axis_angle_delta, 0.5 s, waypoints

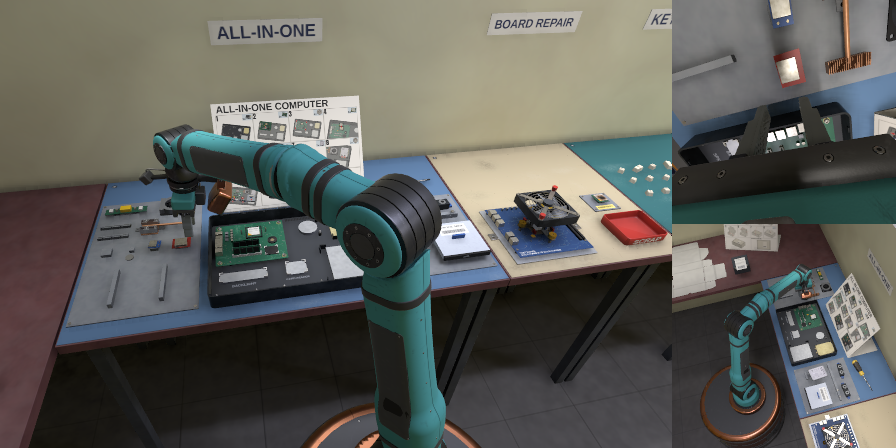R 533 495 77, -1 8 -100, 100 9 0, 36. Camera -293 213 786, 75 -8 -65, -7 -100 3

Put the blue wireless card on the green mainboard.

position: 1.0 10.0 -2.1; rotation: 0.91 0.08 -0.41 4.6
